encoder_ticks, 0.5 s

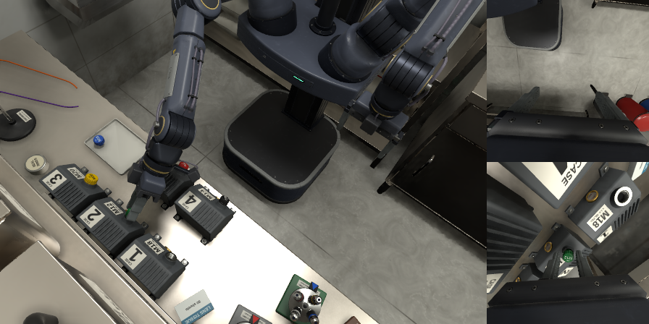R joints -10 85 27 35 -87 40 100, 798 16 78, 71 0 -71, 49 72 49, 30. L joints 2 3 -16 125 -25 49 -2, 316 325 164, 0 0 -100, 0 100 0, 110. Torso joints 467. Camera 893 351 840, -42 -26 -87, -64 77 8
1929,3019,2353,2452,1062,2509,3186,30,2071,2087,1871,3465,1768,2600,2030,110,467

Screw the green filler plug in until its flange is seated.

1934,3023,2371,2448,1050,2512,2395,31,2071,2088,1871,3466,1768,2599,2030,110,468
